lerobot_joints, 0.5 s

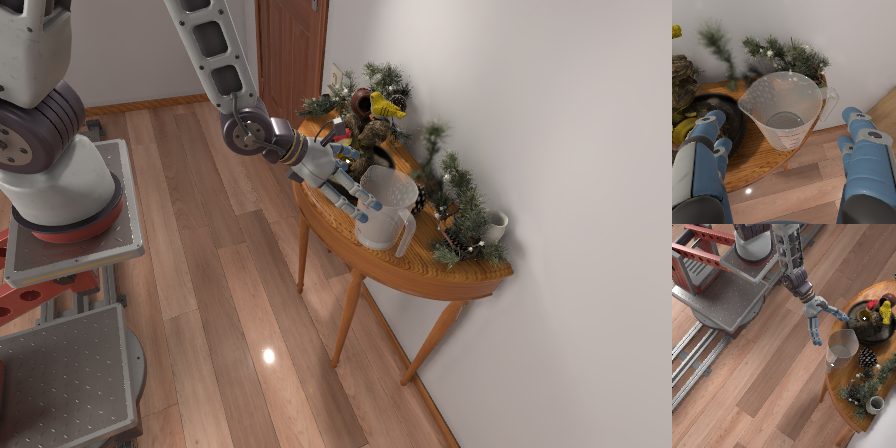R joints 25 22 143 -17 -39 96, 785 -181 160, 80 -16 -58, -20 -98 0, 126, tips 18 -74 147, 18 74 147, -18 74 147, -18 -74 147. Torso joints 409. Camera 466 -637 644, 36 57 -74, 90 -42 11
{"j1.pos": 24.8, "j2.pos": 21.6, "j3.pos": 142.7, "j4.pos": -17.0, "j5.pos": -39.2, "j6.pos": 95.6, "grip.pos": 100, "thumb_x.pos": 18.4, "thumb_y.pos": -73.9, "thumb_z.pos": 146.7, "index_x.pos": 18.4, "index_y.pos": 73.7, "index_z.pos": 146.7, "middle_x.pos": -18.4, "middle_y.pos": 73.7, "middle_z.pos": 146.7, "ring_x.pos": -18.4, "ring_y.pos": -73.7, "ring_z.pos": 146.7, "t1.pos": 408.6}

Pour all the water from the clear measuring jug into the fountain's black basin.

{"j1.pos": 24.3, "j2.pos": 43.2, "j3.pos": 140.6, "j4.pos": -12.4, "j5.pos": -71.1, "j6.pos": 89.1, "grip.pos": 100, "thumb_x.pos": 18.4, "thumb_y.pos": -73.8, "thumb_z.pos": 146.7, "index_x.pos": 18.4, "index_y.pos": 73.6, "index_z.pos": 146.7, "middle_x.pos": -18.4, "middle_y.pos": 73.6, "middle_z.pos": 146.7, "ring_x.pos": -18.4, "ring_y.pos": -73.6, "ring_z.pos": 146.7, "t1.pos": 408.6}
